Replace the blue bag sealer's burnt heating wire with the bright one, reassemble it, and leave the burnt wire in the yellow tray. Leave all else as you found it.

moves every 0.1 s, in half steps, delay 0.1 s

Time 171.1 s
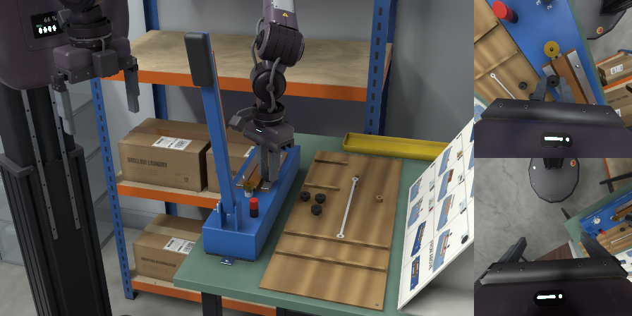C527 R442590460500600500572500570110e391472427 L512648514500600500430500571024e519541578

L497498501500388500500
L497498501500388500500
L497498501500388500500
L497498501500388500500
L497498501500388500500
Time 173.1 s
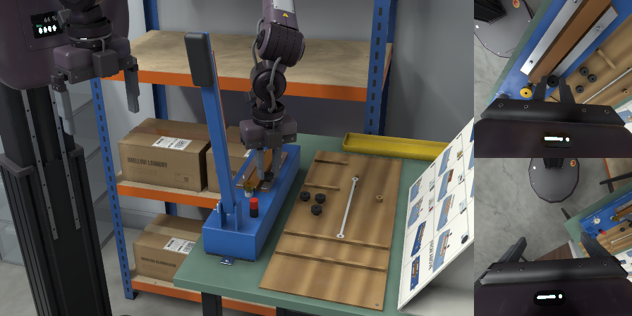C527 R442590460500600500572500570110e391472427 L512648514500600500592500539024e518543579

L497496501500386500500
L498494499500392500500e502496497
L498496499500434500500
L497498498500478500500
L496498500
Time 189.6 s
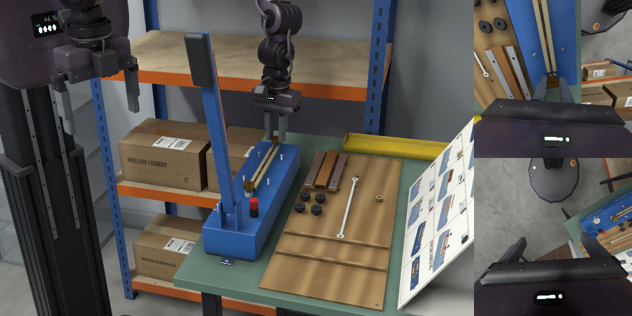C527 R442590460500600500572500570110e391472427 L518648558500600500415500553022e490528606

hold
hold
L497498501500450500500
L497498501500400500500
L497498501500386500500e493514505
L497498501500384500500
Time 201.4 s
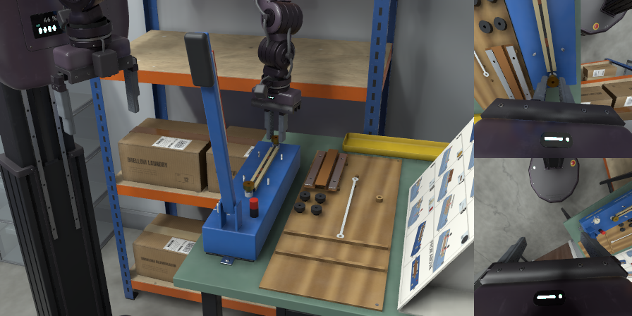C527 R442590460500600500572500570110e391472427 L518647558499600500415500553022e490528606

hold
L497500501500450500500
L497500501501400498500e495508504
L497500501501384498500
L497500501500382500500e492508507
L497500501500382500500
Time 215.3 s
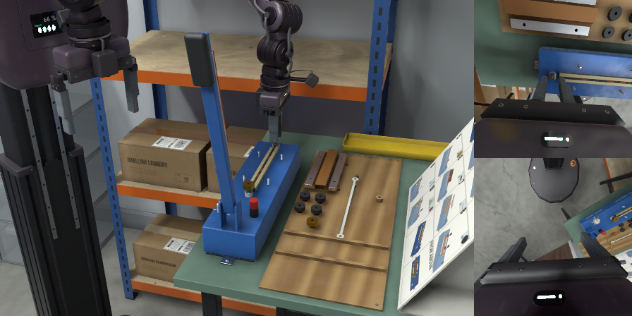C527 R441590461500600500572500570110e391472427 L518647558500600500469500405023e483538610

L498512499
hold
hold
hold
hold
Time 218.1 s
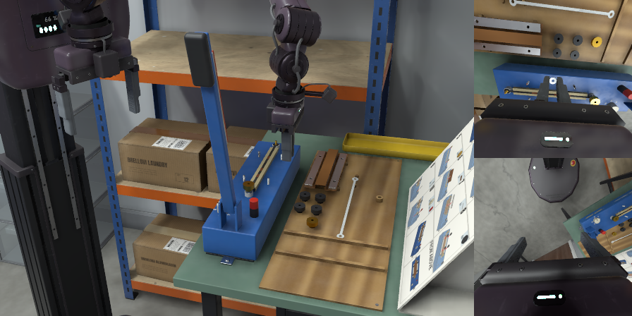C527 R442590460500600500572500570110e391472427 L524643523500600500470500405013e513538586

L515496382e558494381
L515498382e544494380
L514500384e531500379
L511518393
L511538409
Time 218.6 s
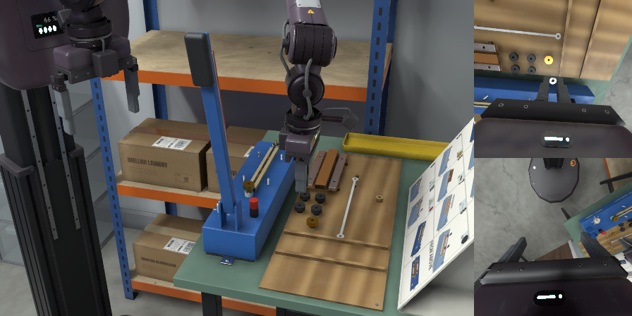C527 R442590460500600500572500570110e391472427 L528644489500600501470501405013e528537553

L505566447
L501586482
L497578501
L497558505
L498538503
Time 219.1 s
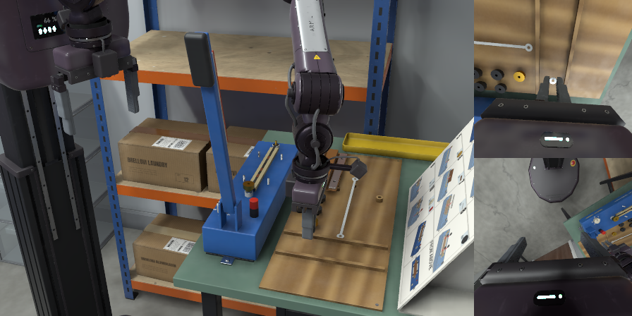C527 R442590460500600500572500570110e391472427 L530662476500600500470500405013e528547535

L499522502
L498510499
L497502501500500500510
hold
hold
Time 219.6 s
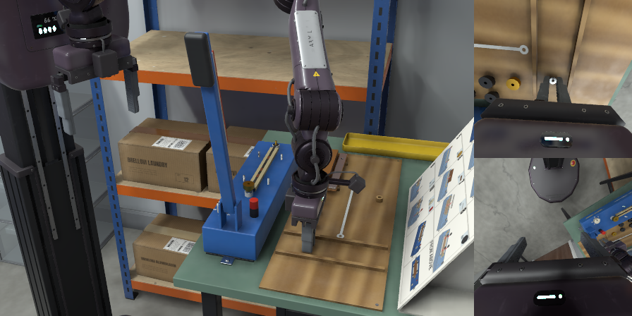C527 R442590460500600500572500570110e391472427 L530668476500600500470500405013e527551534

hold
hold
hold
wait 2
L497476501500512500500
L497448501500530500511
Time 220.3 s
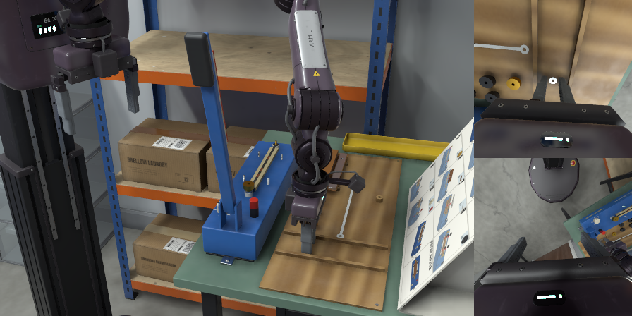C527 R442590460500600500572500570110e391472427 L530668476500600500470500405023e527550534

L498424499500562500500e508446507
L496412502500594500500e507434508
L490412506500606500500e506440517
L481424517500608500500e501464531
L463448532500610500500
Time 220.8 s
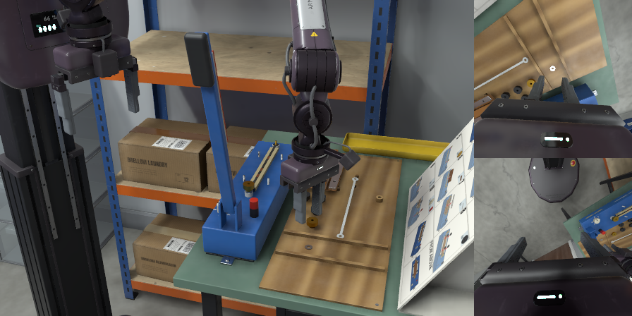C527 R442590460500600500572500570110e391472427 L529648477500600499417500444034e529536538

L447470548500610500500e497490545
L435488560501610498500e496500551
L429496563500610500500e494512550
L425500565502608501500e492512549
L429502563502608501500
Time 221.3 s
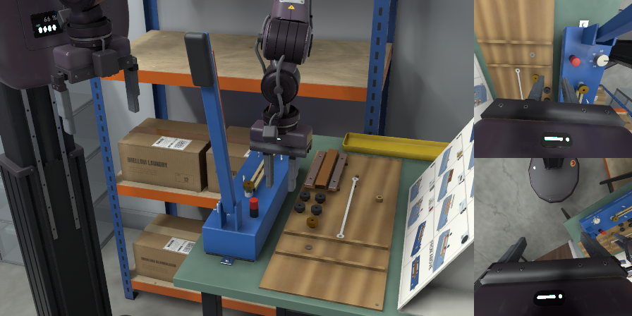C527 R442590461500600500572500570110e391472427 L515640490500600499411500546034e528534553

Re501500498 L438512554500604500500e490518538
L453524542500594500500e494520527
L474530522500564500500e500514504
L490530506500532500478e502512489
L497518501502512501500
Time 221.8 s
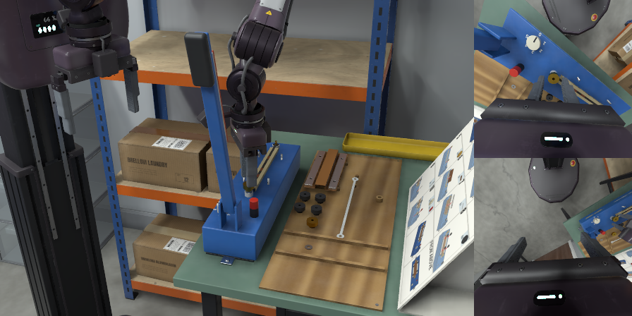C527 R442590461500600500572500570110e391472427 L501645503500600499479501598034e526538562

L497504501
L497500501500500500500
hold
hold
hold
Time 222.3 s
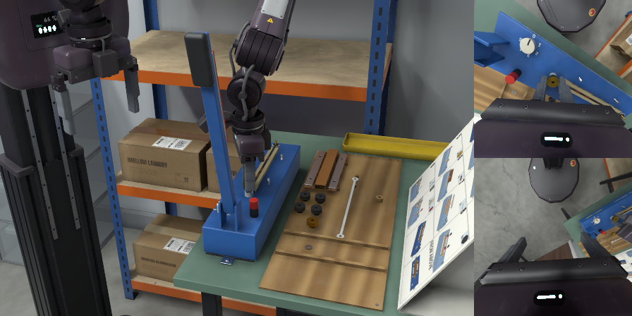C527 R442590461500600500572500570110e391472427 L501648503500600500485500599023e526539561

hold
L496498500500450500500
L496498500500400500500
L496498500500384500500
L496498500500384500500
L496498500500384500500e498504499
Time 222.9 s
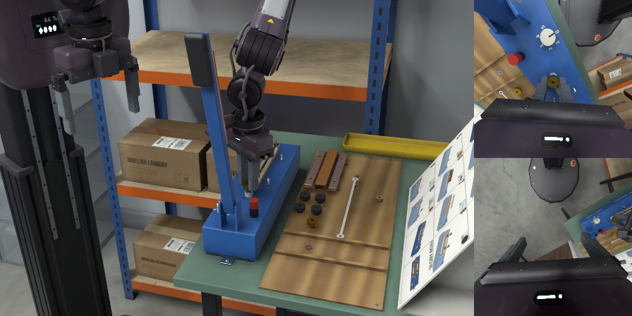C527 R442590460500600500572500570110e391472427 L501648503500600500431500573022e525541562

L496498500500384500500
L496498500500384500500
L496498500500384500500
L497498501500384500500
L497498501500384500500e499500497
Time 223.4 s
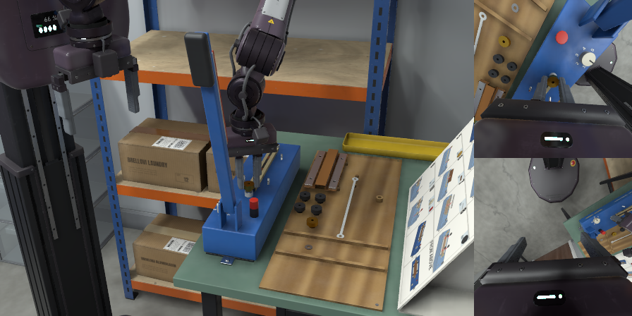C527 R442590460500600500572500570110e391472427 L501648503500600500405500470022e525543564

L497498501501386498500
L496498500500386500500
L496498500500384500500
L497498501500384500500
L497498501500384500500
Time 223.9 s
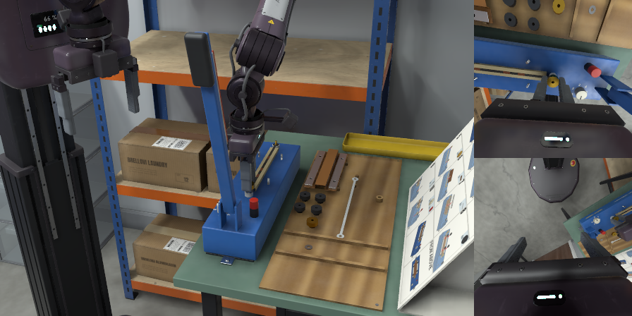C527 R442590460500600500572500570110e391472427 L501648503500600500485500401022e524544565

L497498501500384500500e501500498
L497498501500384500500
L497498501500384500500
L497498501500384500500
L496498500500384500500
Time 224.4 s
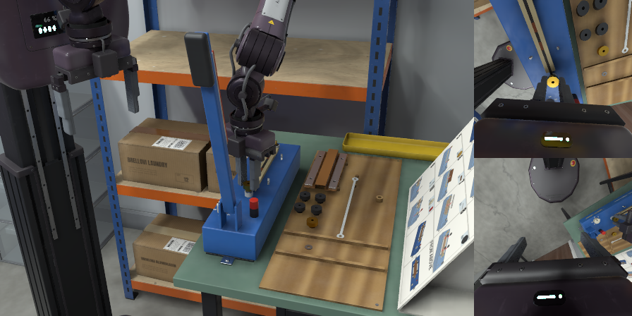C527 R442590460500600500572500570110e391472427 L501648503500600500583500444022e524546566

L496498500500384500500
L496498500500386500500e501502498
L496498500500384500500
L496498500500388500511
L496498500500408500500
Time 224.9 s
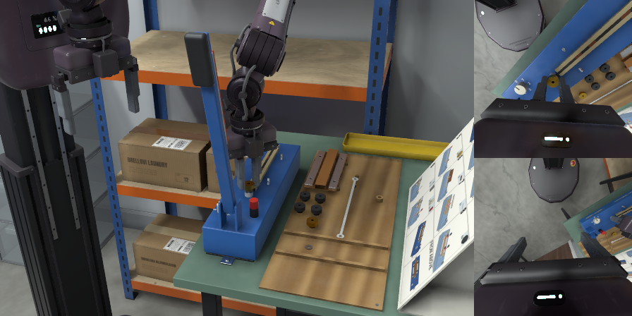C527 R442590460500600500572500570110e391472427 L501648503500600500587500550022e523547566

L496498500500436500500
L497498501500488500500
L498498499500542500500e503494495
L498500499500582500500
L498498499500608500500
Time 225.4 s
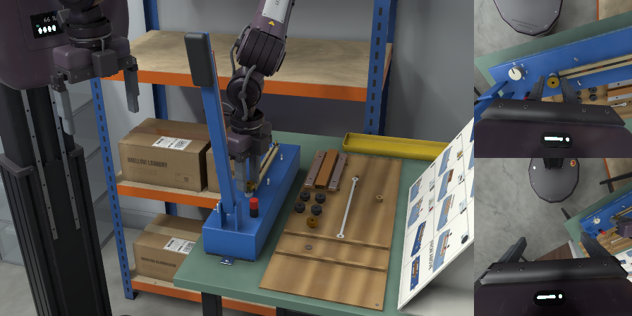C527 R442590460500600500572500570110e391472427 L501647503500600500566500575033e523548566

L497498501500616500500
L497498501500616500500e505490496
L497498501500616500500
L498498499500616500500
L497500501500616500500
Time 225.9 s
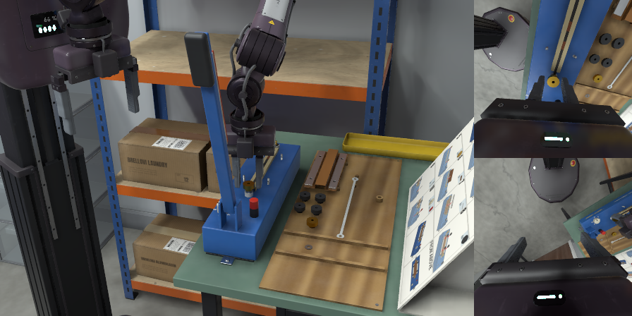C527 R442590461500600500572500570110e391472427 L501647503500600500597500477033e524546566

L497500501500616500500e505492496
L497498501498616499500
L498496499498616499500
L497498501500616500500
L497500501500616500500e503492490
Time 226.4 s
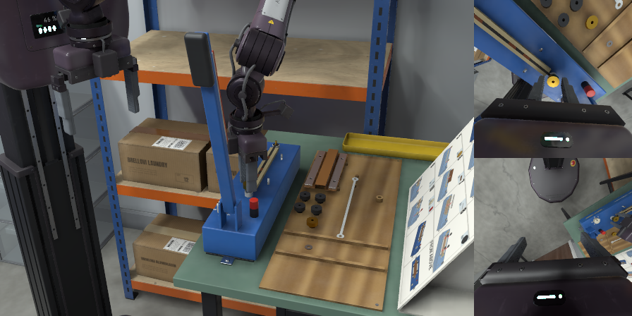C527 R442590460500600500572500570110e391472427 L501647503500600500521500402033e524545565

L498498499500616500500
L498498499498616499500
L497498501498616499500
L497498501500616500500e505488491
L497498501500616500500
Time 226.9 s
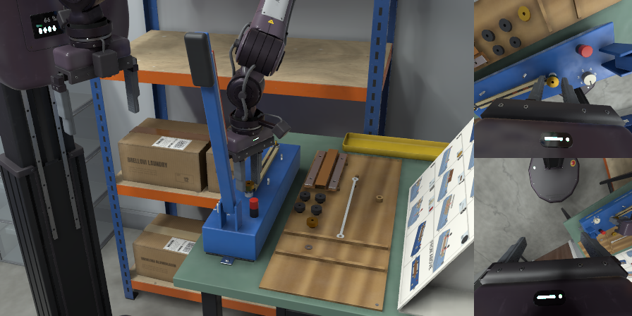C527 R442590460500600500572500570110e391472427 L501648503500600500421500439033e524543564

L498498499500616500500
L497500501500616500500
L497500501498616499500
L497498501498616499500e502488492
L497498501500616500480
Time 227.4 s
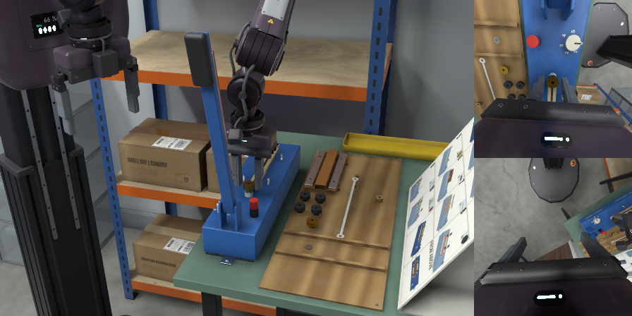C527 R442590460500600500572500570110e391472427 L501648503500600500411500545033e525541563

L498498499500616500500
L498498499500608500500
L497498501500566500500
L497498501500522500500
hold
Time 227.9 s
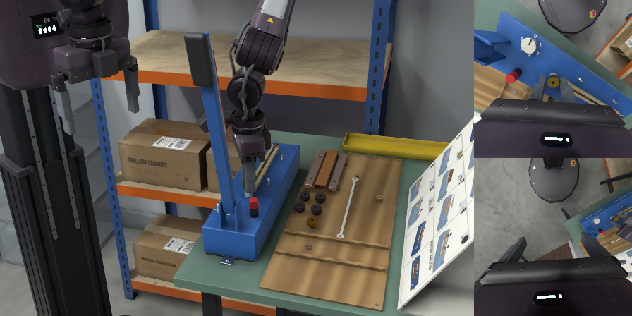C527 R442590460500600500572500570110e391472427 L501648503499600500485500599024e526539562

hold
hold
hold
L497498501501450498500
L497498501501400498500e500506500
L497498501500386500500
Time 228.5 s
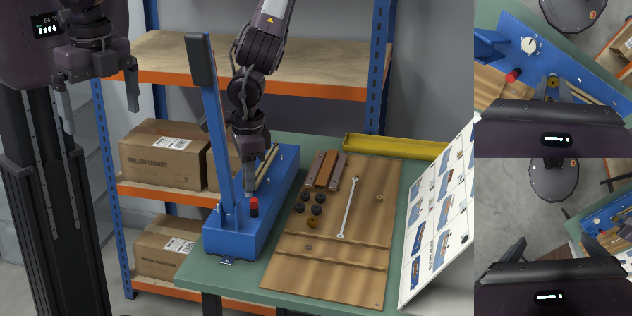C527 R442590460500600500572500570110e391472427 L501648503500600500471500596022e526540562

L497498501500384500500
L497498501500384500500e499504502
L497498501500384500500
L497498501500384500500
L497498501500384500500
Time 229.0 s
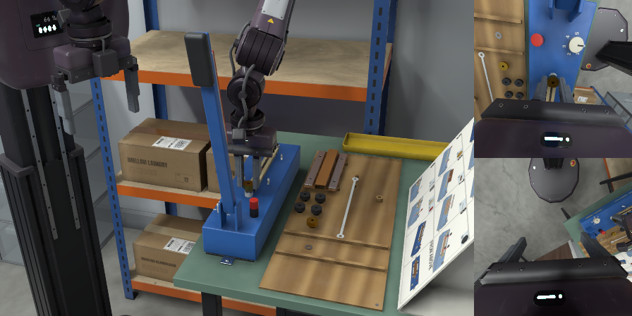C527 R442590460500600500572500570110e391472427 L501648503500600500401500516022e525541563

L497498501500384500500e500502500
L497498501500384500500
L497498501500384500500
L497498501500384500500
L496498500500384500500
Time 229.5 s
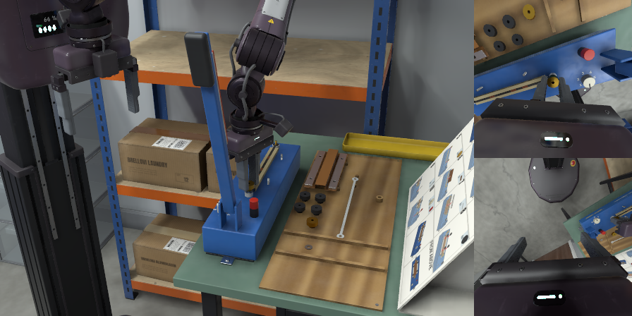C527 R442590460500600500572500570110e391472427 L501647503500600500443500418022e524543565

L496498500500382500500e500504496
L496498500500382500500
L496498500500384500500
L496498500500384500500
L496498500500384500500e500504500
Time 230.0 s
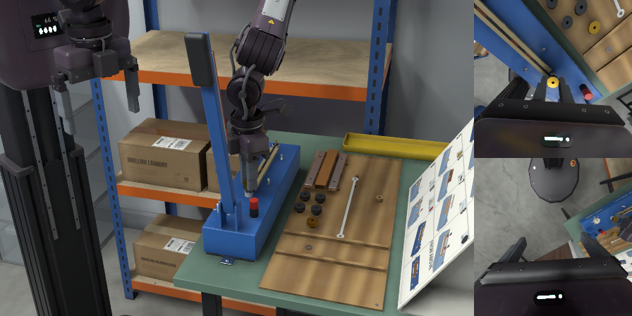C527 R442590460500600500572500570110e390472427 L501647503500600500550500413022e524545565

L496498500500386500500
L496498500500384500500
L497498498500384500500
L497498498500384500500e501502498
L497498498500384500500
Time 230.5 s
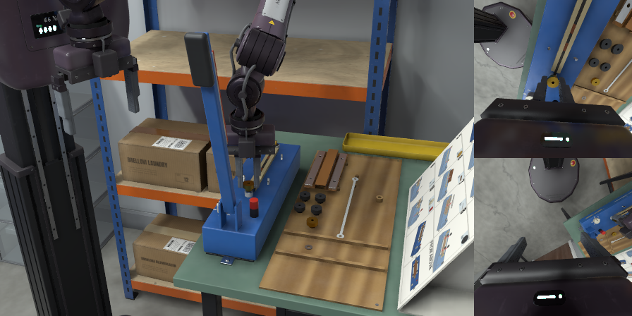C527 R442590460500600500572500570110e391472427 L501647503500600500600500507022e523547566

L498498499500388500511
L498498499500406500500
L498498499498434499500
L498498499498490499500
L497498501500544500500e502494492
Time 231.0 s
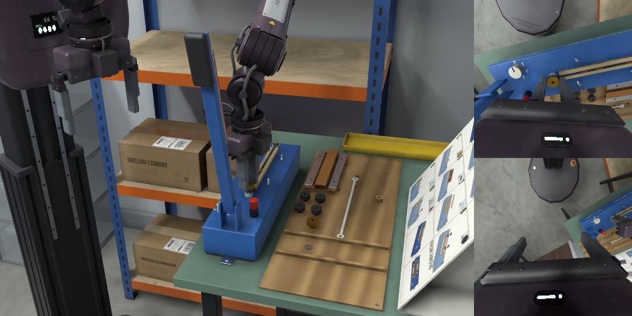C527 R442590460500600500572500570110e391472427 L501647503500600500554500584032e523548567

L497500501500582500500
L497498501500606500500
L497498501500614500500
L497498501500616500500e503492490
L497500501501616498500
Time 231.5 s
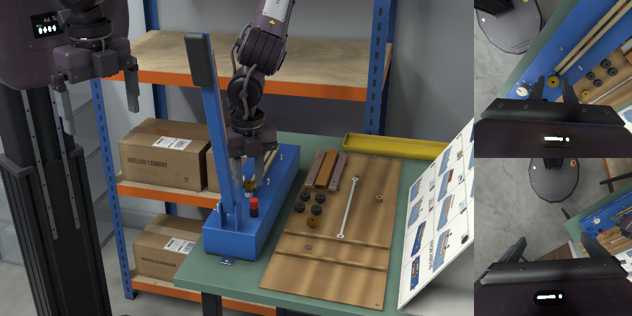C527 R442590460500600500572500570110e391472427 L501647503500600500598500521033e523547567

L497498498500616500500
L497498501500616500500
L499498502498616499500e500492496
L497498501500616500500
L497498501500616500500
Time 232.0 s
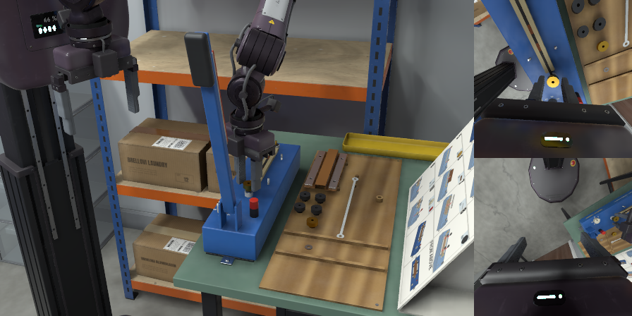C527 R442590460500600500572500570110e391472427 L501647503500600500562500421033e524545565

L497500501500616500500
L498498499498616499500e503490495
L498498499498616499500
L496498500500616500500
L496498500500616500500
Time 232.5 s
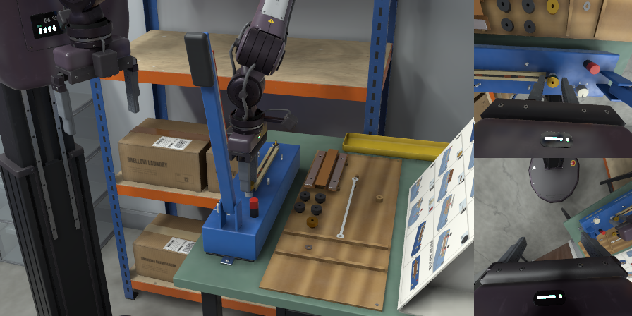C527 R442590460500600500572500570110e391472427 L501647503500600500455500410033e524543564

L497498501500616500500
L497500501500616500500e504490493
L497500501500616500500
L498498499498616499500
L497498501498616499500
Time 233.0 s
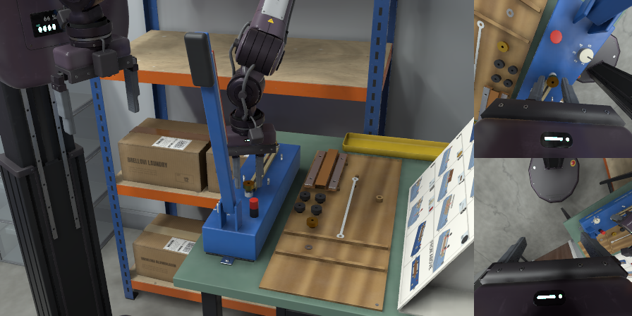C527 R442590460500600500572500570110e391472427 L501647503500600500400500501033e525542563

L497498501500616500500e505488491
L497498501500616500480
L498498499500616500500
L497498501500608500500
L498498499500566500500
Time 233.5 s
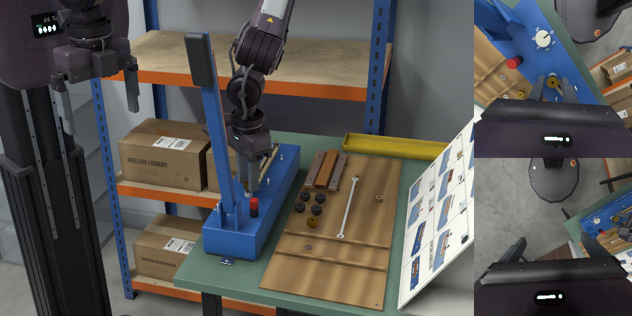C527 R442590460500600500572500570110e391472427 L501647503500600500458500591033e525540562

L497498501500522500500
hold
hold
hold
hold
L498500499501450498500
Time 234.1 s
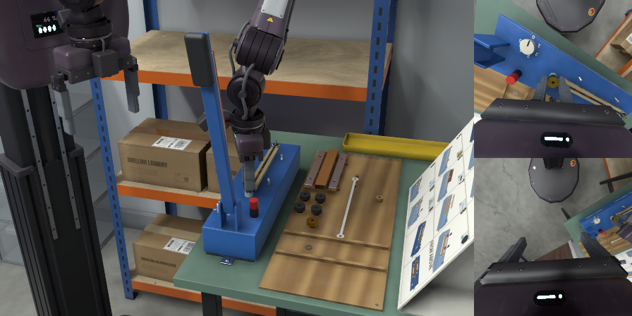C527 R442590460500600500572500570110e391472427 L501647503499600500487500599022e526539562

L498498499501400498500e501506498
L498498499500384500500
L497498501500382500500e498506503
L497498501500382500500
L497498501500384500500
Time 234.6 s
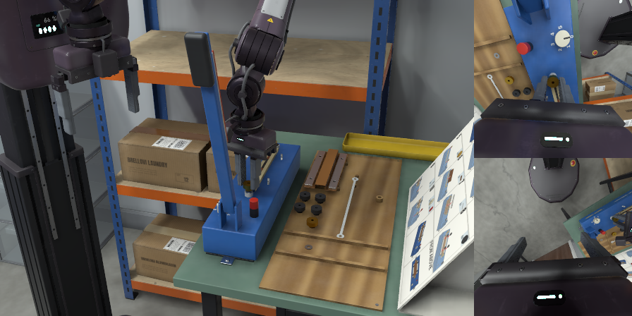C527 R442590460500600500572500570110e391472427 L501647503500600500412500547022e525541563

L497498501500386500500e499504502
L497500501500384500500
L497498501500384500500
L497498501500384500500
L497500501500384500500e499504497
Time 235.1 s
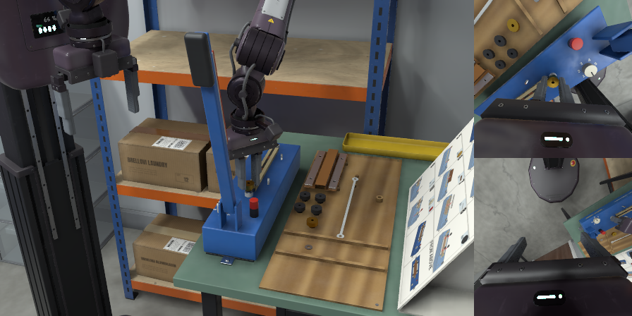C527 R442590460500600500572500570110e391472427 L501647503500600500419500441022e525543564

L497500501500384500500
L497500501500384500500
L496498500500384500500
L496500500500384500500
L496500500500384500500e502500497
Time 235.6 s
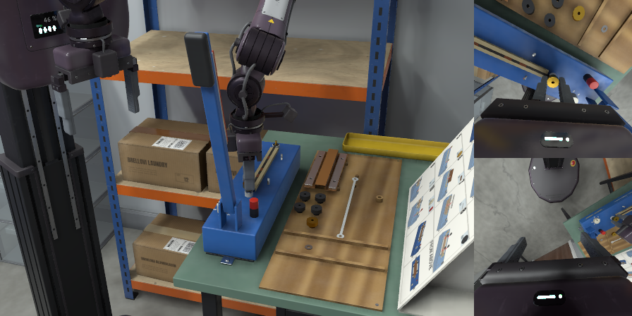C527 R442590460500600500572500570110e391472427 L501647503500600500518500402022e524545565

L496500500500384500500
L496500500500384500500
L496498500500382500500
L497498498500384500500
L497498498500384500500
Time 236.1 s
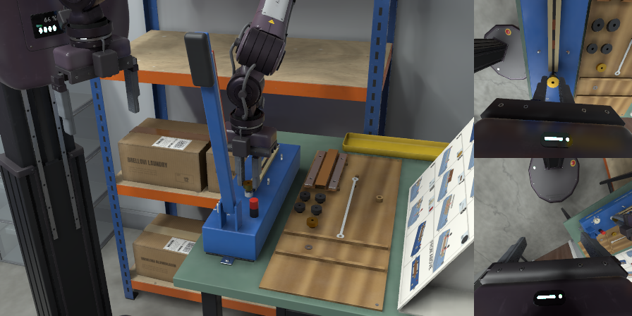C527 R442590460500600500572500570110e391472427 L501647503500600500596500474022e524546566

L497500498500384500500e502502501
L498498499500384500500
L498498499500388500511
L498500499500406500500
L498500499500434500500
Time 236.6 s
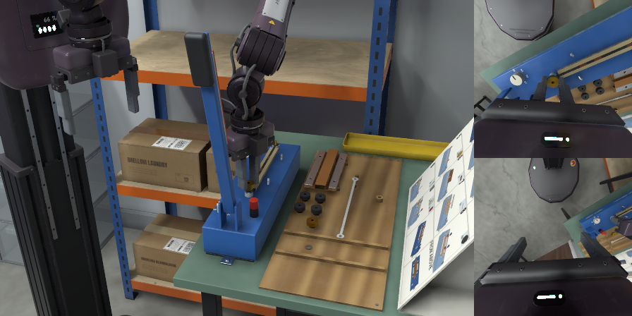C527 R442590460500600500572500570110e391472427 L501647503500600500569500573022e523548567

L498498499500490500500e504494498
L497498501500544500500
L496498500498582499500
L496498500500606500500
L497498501500616500500
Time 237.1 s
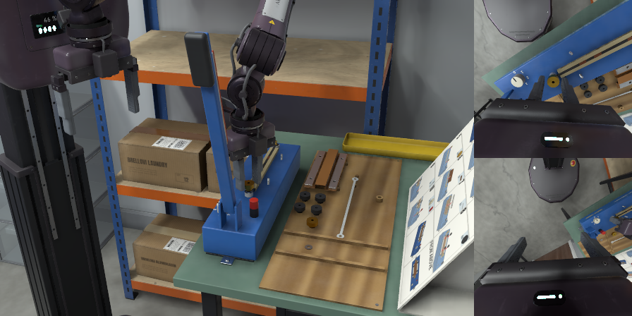C527 R442590460500600500572500570110e391472427 L501647503500600500585500552033e523547567

L500498500500616500500e502494492
L497498501500616500500
L497498501500616500500
L497500501500616500500e504492493
L497500501498616499500
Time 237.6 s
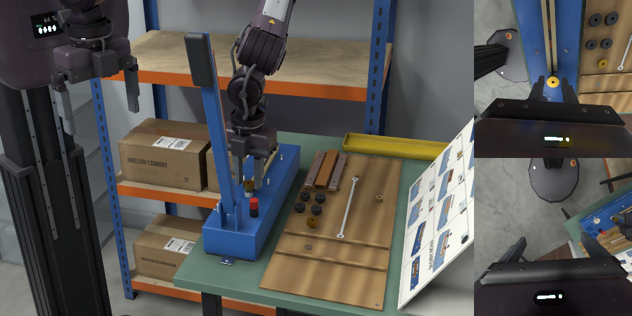C527 R442590460500600500572500570110e391472427 L501647503499600500584501446033e524546566

L498498499498616499500
L497498501500616500500
L497498501501616498500e505492491
L497498501501616498500
L498498499500616500500
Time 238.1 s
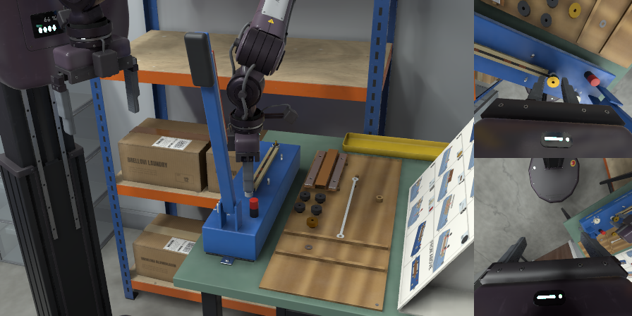C527 R442590461500600500572500570110e391472427 L501647503500600500488500401033e524544565

L497500501500616500500
L497500501500616500500e505490496
L497498501500616500500
L498496499500616500500
L497498498500616500500
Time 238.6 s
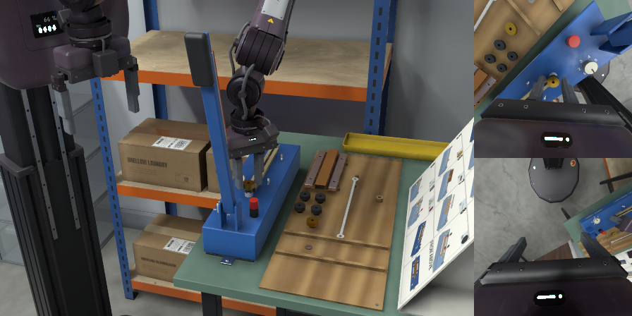C527 R442590460500600500572500570110e391472427 L501647503500600500405500468033e525542564

L496500500500616500500e504492493
L497498501500616500500
L498498499500616500500
L497498501500616500480e502490492
L499498502500616500500
